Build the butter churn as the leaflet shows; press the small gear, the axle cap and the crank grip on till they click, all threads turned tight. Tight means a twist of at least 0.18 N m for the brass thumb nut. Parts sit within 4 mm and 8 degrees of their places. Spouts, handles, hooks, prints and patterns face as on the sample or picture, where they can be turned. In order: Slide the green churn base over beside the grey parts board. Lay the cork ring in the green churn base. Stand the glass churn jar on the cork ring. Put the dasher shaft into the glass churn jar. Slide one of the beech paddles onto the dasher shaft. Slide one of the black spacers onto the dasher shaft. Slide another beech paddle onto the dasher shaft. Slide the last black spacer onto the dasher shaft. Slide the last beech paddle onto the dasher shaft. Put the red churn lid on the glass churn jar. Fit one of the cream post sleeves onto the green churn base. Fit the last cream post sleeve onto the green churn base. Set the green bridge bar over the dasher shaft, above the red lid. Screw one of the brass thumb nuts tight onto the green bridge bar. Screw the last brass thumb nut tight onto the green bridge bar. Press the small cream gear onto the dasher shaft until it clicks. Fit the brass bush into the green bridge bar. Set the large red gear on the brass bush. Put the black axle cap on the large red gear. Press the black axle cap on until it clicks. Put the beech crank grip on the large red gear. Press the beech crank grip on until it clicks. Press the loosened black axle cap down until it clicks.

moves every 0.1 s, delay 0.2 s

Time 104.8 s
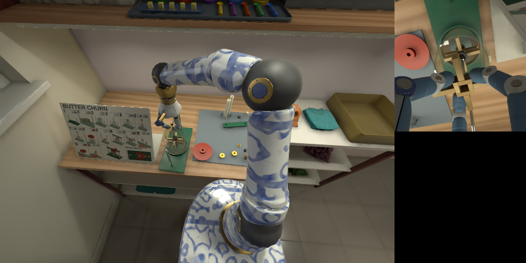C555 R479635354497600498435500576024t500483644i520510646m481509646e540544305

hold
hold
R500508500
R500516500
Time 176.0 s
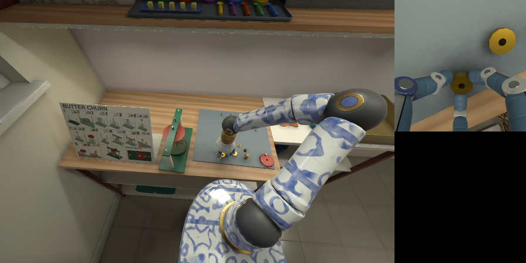C555 R540676339498600501535501406023t500482646i517510646m483510646e592560305

R500494500i492496496m508495496
hold
hold
hold
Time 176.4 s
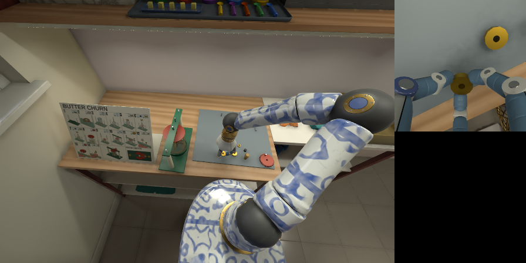C555 R540673339498600501535501406022t500482646i517510646m483510646e592558303

R492493505t500507497i491495496m510495495
R482485511
R473478517500499500500
R467473522500498500500
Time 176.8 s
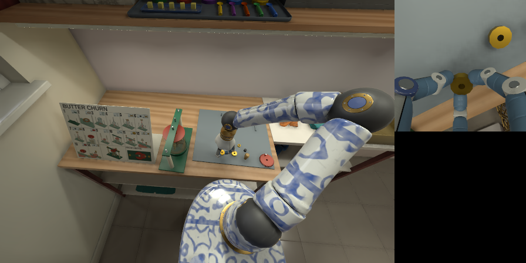C555 R536670342498600501535501406022t500482646i517510646m483510646e590558304

R465471524499498500500i490495496m509494496
R464470524499498500500
R464470524500498500500
R464470524500498500500
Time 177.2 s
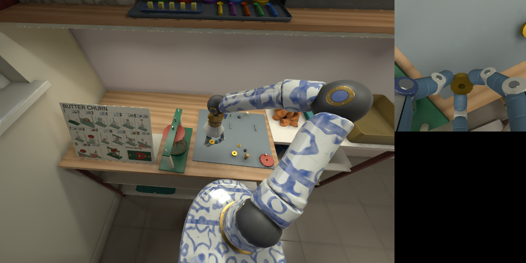C555 R519655353499600499538500407022t500482646i517510646m483510646e581558311

R464470524500497500500
R464470524500497500500t500506498i492495496m509496496
R464470524500496500500e473509518
R463471524500494501500
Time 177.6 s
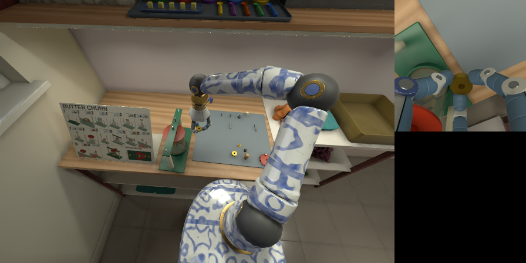C555 R503642364499600499542499409022t500482646i517510646m483510646e570559318

R463474526500493501500t500506498i493496497m508496497
R464478526500494500500t500505498i493497497m507496497
R469485524500495500500t500504498i494497497m506497497
R476494520501497500500i495498498m505497498
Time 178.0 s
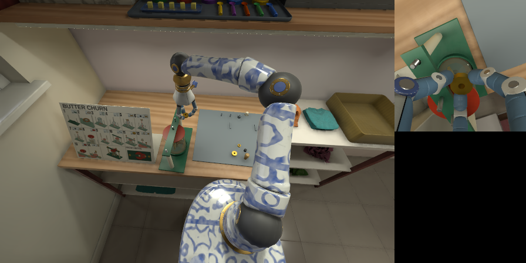C555 R489632374499600497550498413022t500482647i517510646m483510646e554565327

R487498512t500503498i496498498
R497500504501499500500t500504498i494497497m506497497
Rt500506498i493496497m508496497
Rt500507497i490495496m510494495
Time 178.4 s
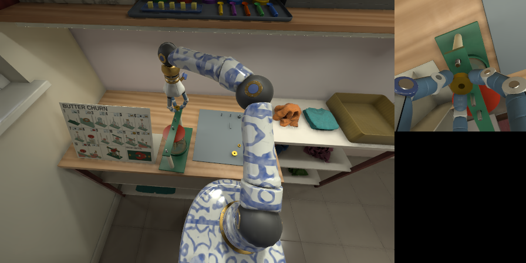C555 R482631380499600498553498415023t500482646i517510646m483510646e546569330

R500499501t500508497i489494495m511494495
R501501506i490495495
R502504511501500501500t500507497i491495496m510495495
R501506510
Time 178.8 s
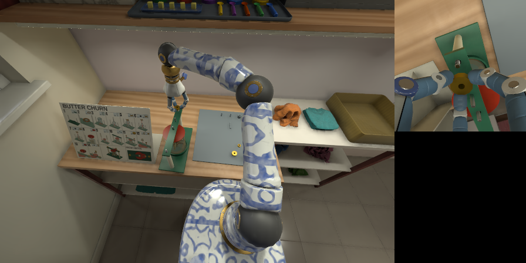C555 R483631382499600498553499415022t500482646i517510646m483510646e545569330

R501507505t500506498m509495496
R500507502i492496496
R501506501m508495496
R501503500t500506498i492497497m508496497
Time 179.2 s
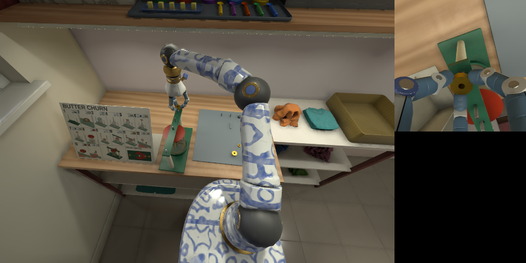C555 R483634384499600499553500415022t500482647i517510646m483510646e545571331

R500501499t500505498i493497497m507496497
Rt500504498i494497498m506497497
Ri495497498
Rt500503499m505498498
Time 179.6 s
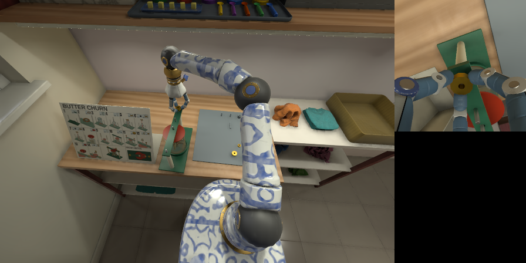C555 R483635384499600499553500415023t500482647i517510646m483510646e546571331

R501502499501500500500m506497498
R501504499502502499500t500506497i492496496m508496496
R501503499501508499500t500508496i490495495m511494495
R500501499500517500500
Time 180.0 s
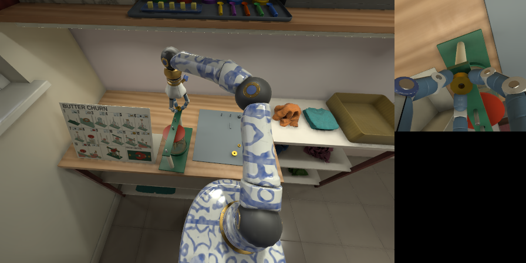C555 R483636384499600501552501414023t500482647i517510646m483510646e546571331

R500501499500532500500i490496496e499497498
R500500499500545500500t500508497i489497496
R500500499500551501500
R500501499500552501500
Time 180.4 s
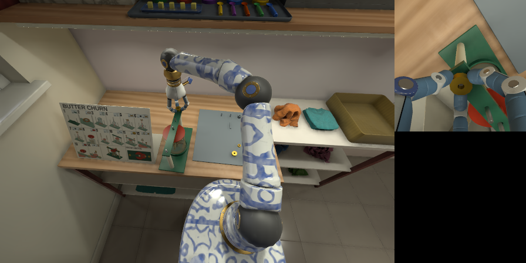C555 R483636383499600501498501400022t500482646i518509646m484510646e545569330

R500500499499552500500
R500500500499552500500
R499500500500552500500e495494495
R499500499500552500500m509493495
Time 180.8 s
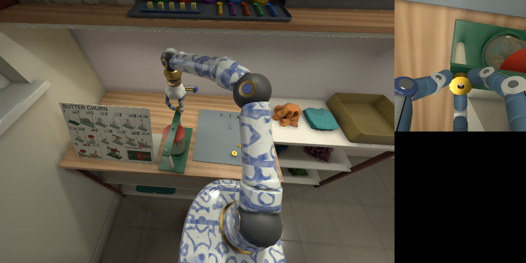C555 R483636384499600500434500425022t500482646i517509646m484510646e542565327

R499501499500552500500
R499500500500552500500
R499500500500552501500
R499500500500552501500
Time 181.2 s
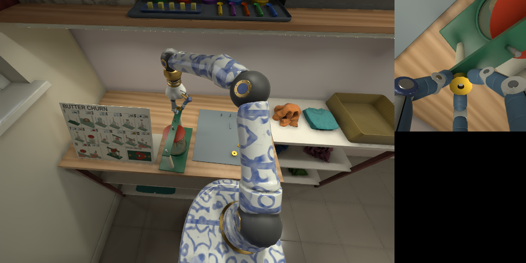C555 R483637383500600501400500495022t500481647i517508646m483509646e539562325

R499500500500552500500i489498495
R499500500500552500500e493497496
R499500501500552501500
R499500501500552501500
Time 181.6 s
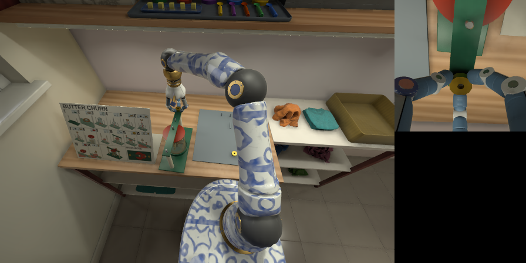C555 R483637383500600500427499568022t500481647i517509646m483509646e536559322

R499500501500552500500
R500500501500552500500
R500500501500552500500
R500500501500552500500
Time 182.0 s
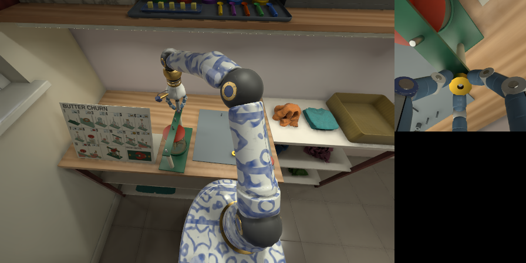C555 R483636383499600500498500600022t500481647i516509645m483509646e532557319

R500500501500552500500
R500500500500552500500
R500500500500552500500e495497496
R501500500500552500500
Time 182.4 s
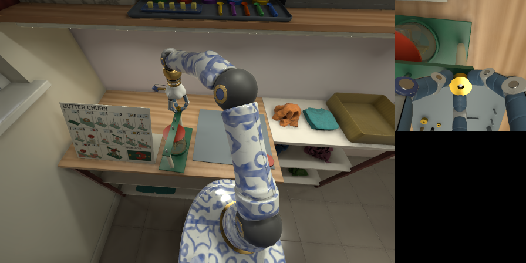C555 R483637383499600500571500571022t500482647i516509646m482509646e527556317

R501500500500552500500
R501500500500551500500
R501500500500551500500
R500500499500552500500
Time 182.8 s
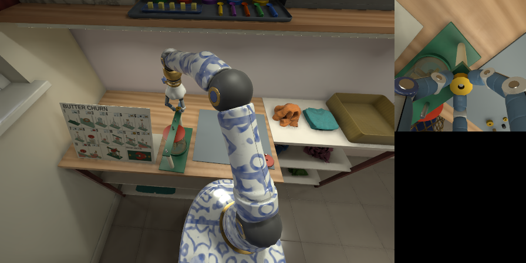C555 R483637383499600500600501499022t500482646i517510646m483509646e524555315

R500500499500552500500
R500500499499548500500
R500499499499529500500
R500499499500510499500
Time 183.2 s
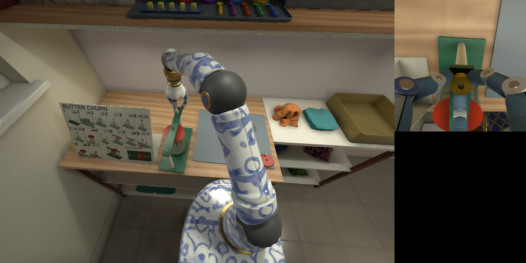C555 R483637384499600501570501429022t500482646i517510646m483509646e520555312

hold
Rt500509496i490497497
R500500499t500507497i492498498m508495497
Rt500502499i497499499m503498499
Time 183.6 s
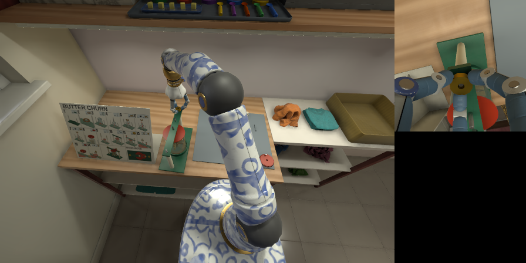C555 R483637384499600501563501423022t500482646i517510646m483510646e519555312

R500500499500497500500t500499500i500500499m499500500
R500501499500492500500t500499500i501501499m499501500
R500501499500485500500t500498500i501501500m498501500
R501501500500469500500t500498500i502501500m498502500
R501500500500455500500t500494500i504502500m496502500
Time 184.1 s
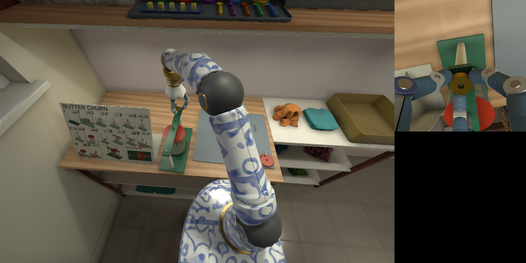C555 R483637383499600501572501431026t500479647i519511646m481510646e520555312

R500500500500449500500t500495500i504502500m497502500e512502507
R500500500500447500500i502502501
R501499500500447500500
R500499500500448500500
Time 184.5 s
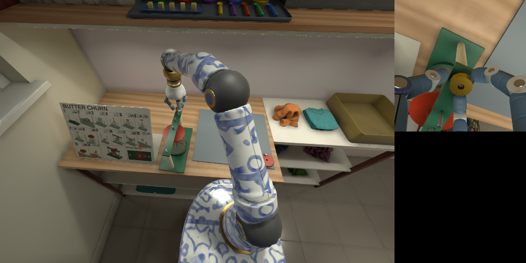C555 R483637383500600500600500509035t500474647i522513646m478512646e524555315

R500500500500448500500
R500500500500447500500
R500500500500447500500
R500500500500448500500
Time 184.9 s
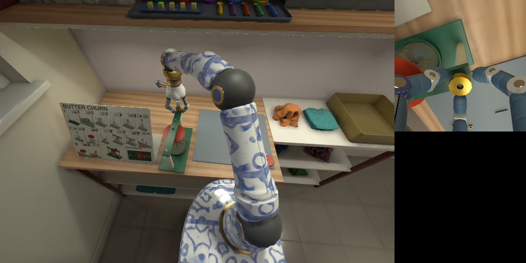C555 R483637383500600500569500572036t500474647i522513647m478513646e528556317

R501500500500448500500
R501500500500447500500e512504507
R500500500500447500500
R500500500500448500500
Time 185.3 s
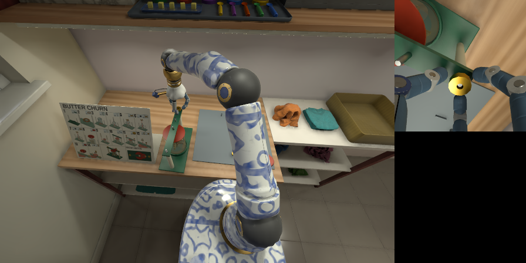C555 R483637383500600501495499600036t500474647i522513647m478513646e532557319

R500499500500448500500
R500499500500447500500
R500500500500447500500
R500500500500448500500e510508508
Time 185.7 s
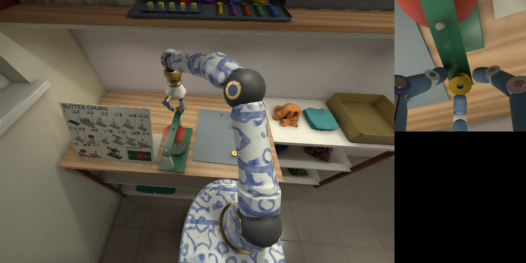C555 R483637383499600501424499565036t500474647i522513647m478513646e536559322

R500500500500448500500
R501500500500448500500
R500500500500447500500
R500500500500447499500
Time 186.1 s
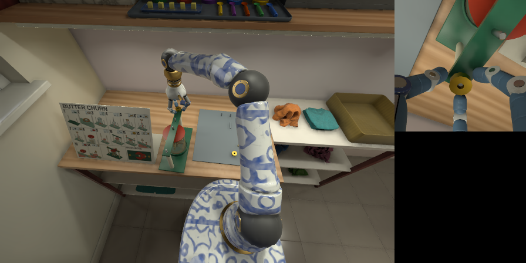C555 R483637383499600500400499491036t500474647i522513647m478513646e540562325

R500500500501447499500
R500500500500447500500e509509507
R501500500500448500500
R500500500500448500500
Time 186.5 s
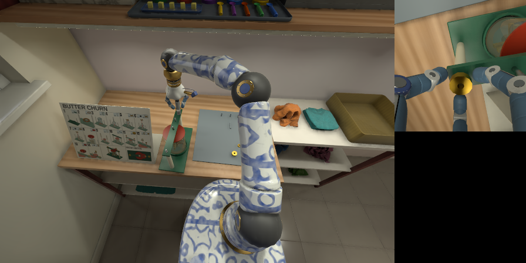C555 R483637384499600500439500421036t500474647i522513647m478513646e543566328

R500500500500448500500
R500500500500447500500
R500500500500447500500e506510506
R500500499500450500500t500503500i497498500m502499500
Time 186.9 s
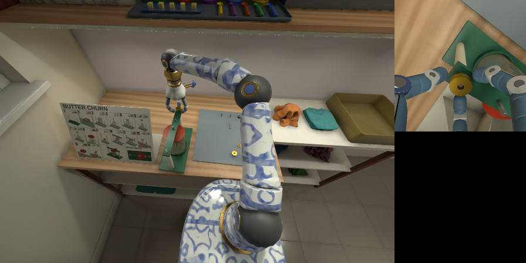C555 R483637384499600500515500401036t500474647i522513647m478513646e545569330

R500499500500463500500t500506500i495497500m504498500
R500500500500479500500
R500500500501491500500t500505500i496497500m504498501
R500500500500499500500t500501499i499499499m501500500
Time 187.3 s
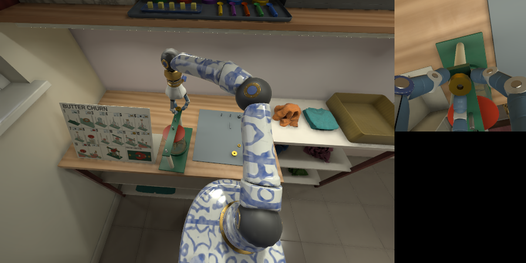C555 R483637384499600500567501426026t500479647i518511647m481511646e547572332

R500499500500508500500t500504498i495497498m504498498
R500500500500518500500t500507497i491495496m508495496
R500499499500533500500t500507497i491495495m509494495e499496497
R500499499500547500500t500505498i493497497m506495497
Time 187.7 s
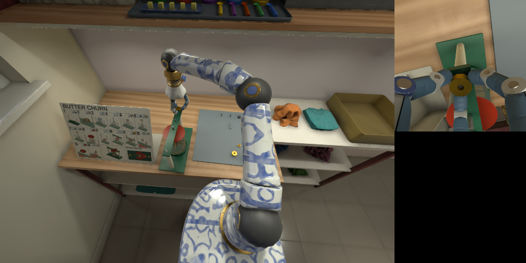C555 R483637384499600500557501418023t500481646i517509646m482511646e546571331

R500499500500553500500i492498497m506495497
R500499500500553500500t500506497i491497496m507494496
R500499500500554501500t500507497i490496495m508493495
R499499500500554501500i489496495e496493495
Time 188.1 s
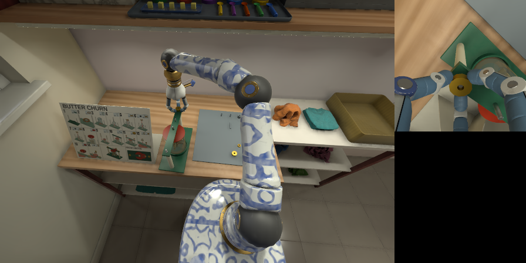C555 R483637384500600500484500401022t500481646i517509646m483511646e544568329

R499499500500553500500
R499499500500553500500m508493496
R499499500500554500500
R500499501500554500500
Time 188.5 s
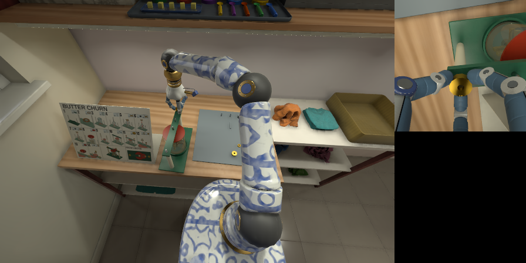C555 R483637383499600500417500445022t500481646i517509646m483510646e542564327

R500499501500553500500
R500499501500553501500e494495495
R500499501500554501500
R500499501500554500500i488498495
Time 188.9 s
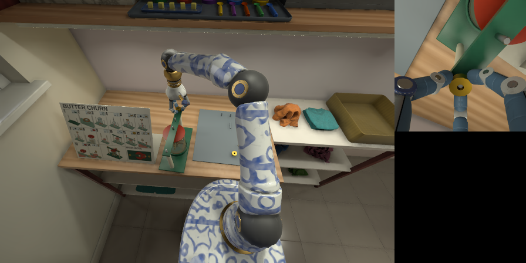C555 R483637383499600500406499534022t500481646i517508646m483510646e538561324

R500499501500554500500
R500498501500553500500
R500499501500553500500
R500499501500554500500e494496496
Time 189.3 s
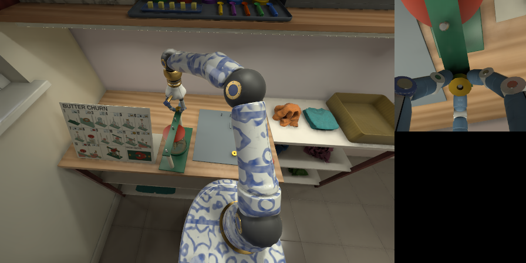C555 R483637383499600500452500588022t500481646i516509646m483510646e534558321

R501498501500554500500
R501499501500554500500
R501499500500554500500
R501498500500553500500
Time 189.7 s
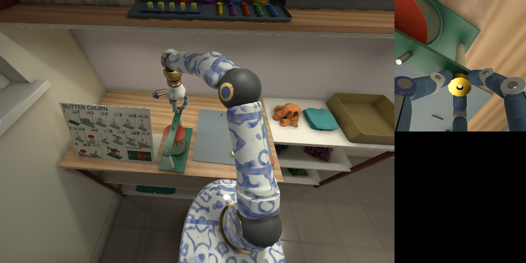C555 R483637384499600500541500591022t500481646i516509646m482510646e530557319

R501498500500553500500
R501499500500554500500
R501499499500554500500
R500498499500553500500
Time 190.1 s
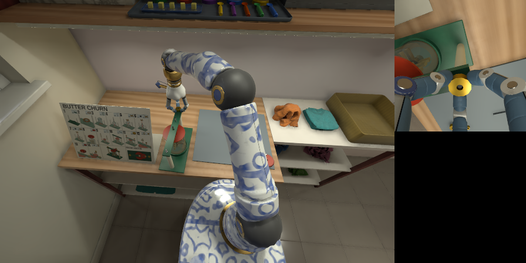C555 R483637384499600500591501541022t500481646i516509646m482510646e526556316

R500498499500553500500e494499496
R500498499499553500500
R500498499499553500500
R500498499500550500500
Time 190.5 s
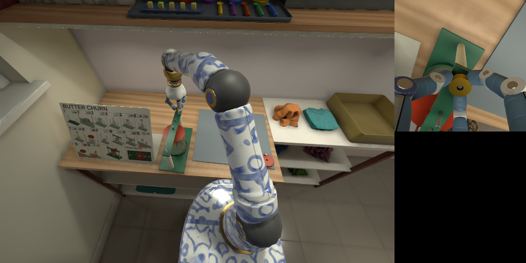C555 R483637384499600500588501452022t500481646i516509646m482510646e523555314

R500498499500531500500
hold
hold
R499498499500500500500m509492495
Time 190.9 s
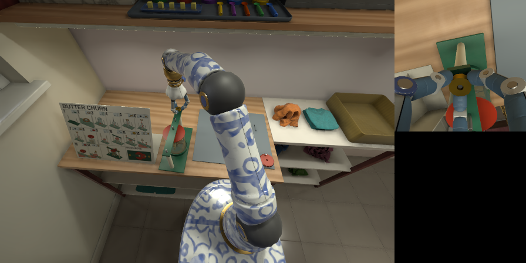C555 R483637384499600500564501423022t500481646i516509646m482510646e520555312

hold
hold
R499498499500499500500t500505498i492498497m507494496
R499498499500497500500t500502499i497499499m502498499
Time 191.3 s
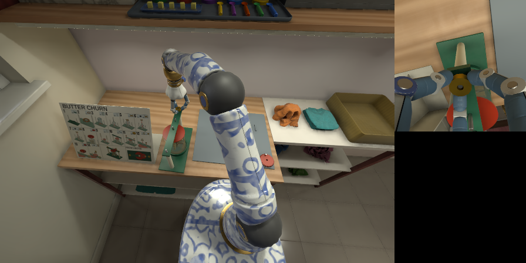C555 R483637384499600500563501422022t500481646i516509646m482510646e520555312

R499499499500492500500t500499500i501500500m499500500
R500500499500485500500t500499500i501500500m499501500
R500500499500469500500t500498500i501501500m498501500
R500500500501454500500t500498500i501501499
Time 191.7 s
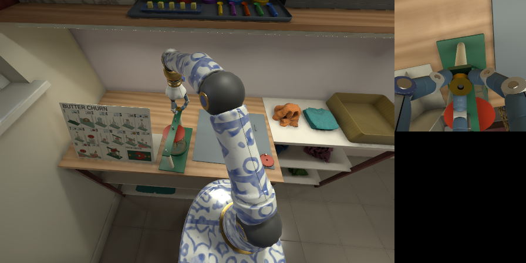C555 R483637384499600500577501436026t500479646i518511647m481510646e521555313

R500500500501449500500t500496500i503501499m497502500
R500500500500448500500i503501499
R500500500500447500500i503501500
R501500500500447500500t500499500e512502507
